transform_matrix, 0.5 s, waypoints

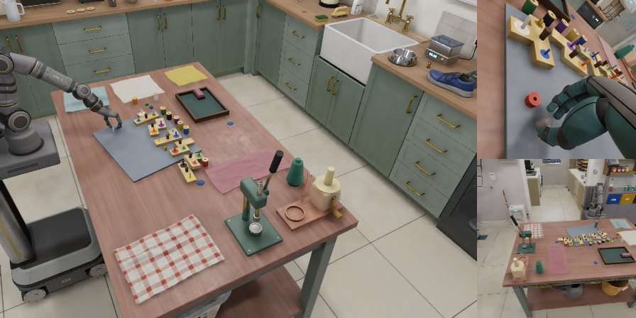R 447 -91 34, 0 0 -100, 85 -53 0, 21, tips 13 24 104, 20 57 105, 5 57 105. Base. Camera 243 -1625 1084, 39 65 -65, 88 -48 4
matrix: 0.530 0.848 0.001 0.447 0.848 -0.530 -0.001 -0.091 -0.001 0.001 -1.000 0.034; gripper: 0.021; thumb: 0.013 0.024 0.104; index: 0.020 0.057 0.105; middle: 0.005 0.057 0.105
base: 0.000 0.000 0.000

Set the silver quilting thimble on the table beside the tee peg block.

matrix: 0.529 0.848 0.002 0.447 0.848 -0.529 -0.002 -0.091 0.000 0.003 -1.000 0.027; gripper: 0.016; thumb: 0.013 0.025 0.104; index: 0.020 0.054 0.105; middle: 0.006 0.053 0.105
